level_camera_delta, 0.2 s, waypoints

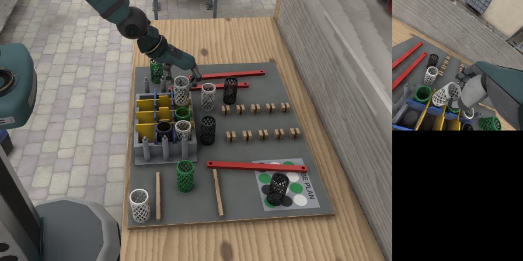R -30 652 837, 1 99 17, 99 1 -11, 39, tips 15 18 124, 24 73 126, 6 73 126. Base. Camera 843, 1 71 70, 100 -2 0

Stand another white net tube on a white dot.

R499505501500500500485t500508499i499496499m500497499 B499500500
